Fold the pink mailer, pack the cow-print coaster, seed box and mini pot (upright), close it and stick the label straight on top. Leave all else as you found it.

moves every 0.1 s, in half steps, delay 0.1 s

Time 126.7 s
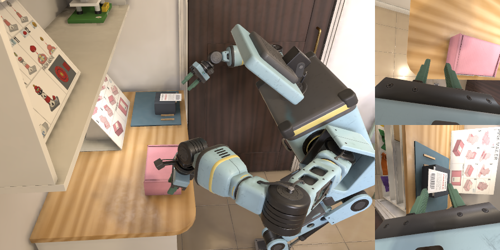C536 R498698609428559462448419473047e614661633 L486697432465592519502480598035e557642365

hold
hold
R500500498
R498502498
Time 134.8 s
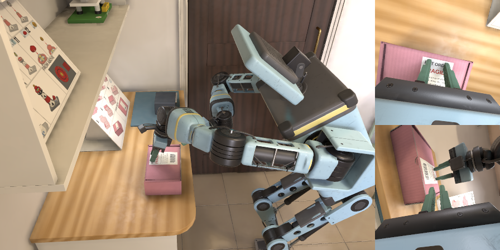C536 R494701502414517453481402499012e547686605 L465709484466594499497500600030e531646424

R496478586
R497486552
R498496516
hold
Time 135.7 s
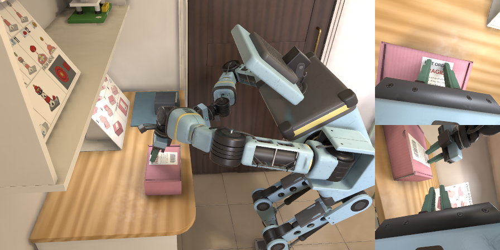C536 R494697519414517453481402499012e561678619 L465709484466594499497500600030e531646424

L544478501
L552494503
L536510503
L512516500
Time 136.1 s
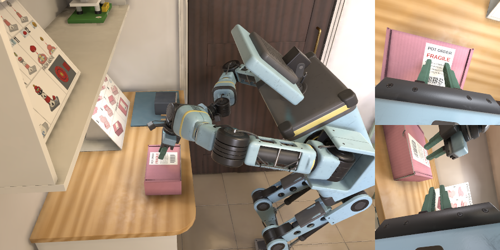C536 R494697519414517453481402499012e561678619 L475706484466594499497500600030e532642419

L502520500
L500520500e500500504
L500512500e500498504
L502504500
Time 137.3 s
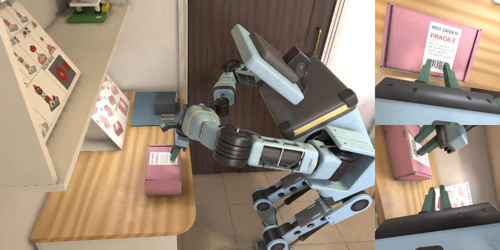C536 R494697519414517453481402499012e561678619 L486709484466594499496500600030e533638415

L500510502
hold
hold
R500500500500500498540 L500472500
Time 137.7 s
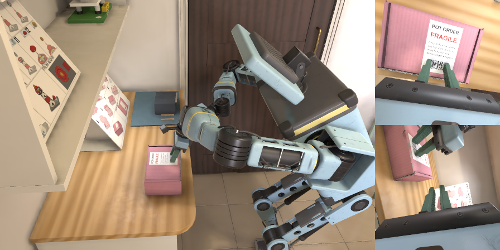C536 R494697519414517453481402499012e561678619 L485710484465594499496500600030e533639416

R500500500500500498540 L502438494500500500530
R500498500500500500537 L509428472504500500500
L517444444506502500500
L524464425508502500500e530476411
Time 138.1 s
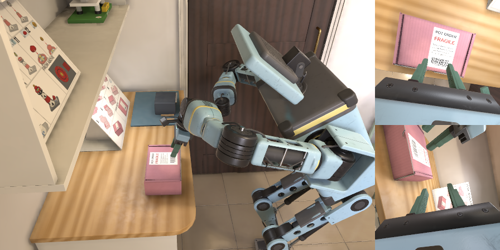C536 R494697519414518453481402499053e561678619 L487698480466594500497498600053e535634412

L528478415508502500500
L528484411508504498500
L528484409510504498500
L530484409510502500500
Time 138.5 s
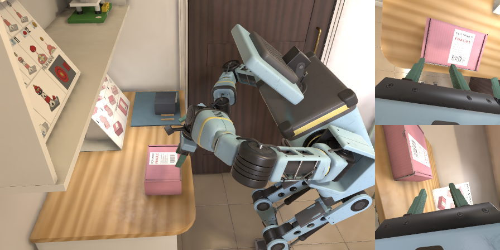C536 R494697519414518452481402499055e561678619 L493693461466594507499492600060e542631390

L530484411508502500500e564508405
L528484411508504500500e568510416
L526484417508504500500e568516424
L517490450
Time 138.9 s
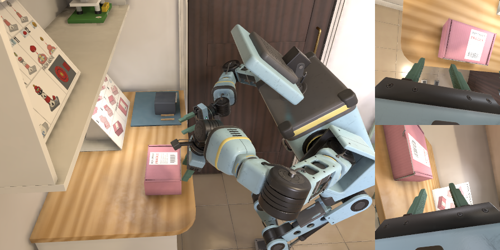C536 R494697519414518452481402499055e561678619 L499690443465593514501486599060e556634369

L506498484
hold
hold
hold
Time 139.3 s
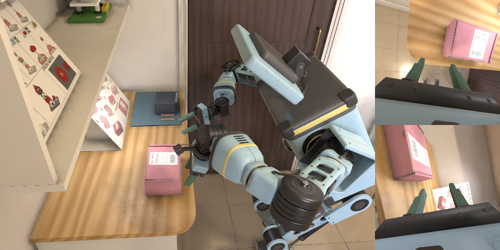C536 R493697519414518453481402499055e561678619 L501689437465592516502484599060e562636363

hold
hold
hold
hold
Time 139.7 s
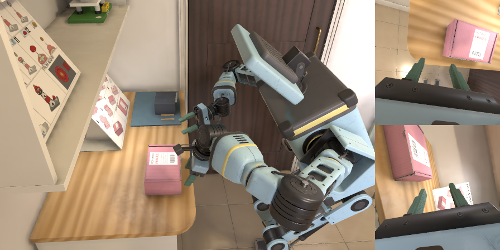C536 R494697519414518453481402499055e561678619 L501689437465592516502484599060e562636363

hold
hold
hold
hold
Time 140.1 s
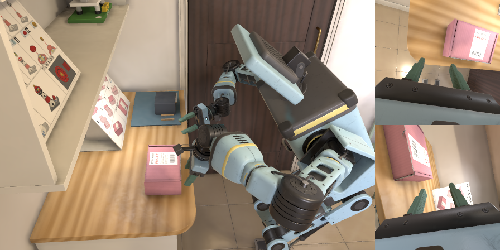C536 R494697519414518453481402499055e561678619 L501689437465592516502484599060e562636363

done
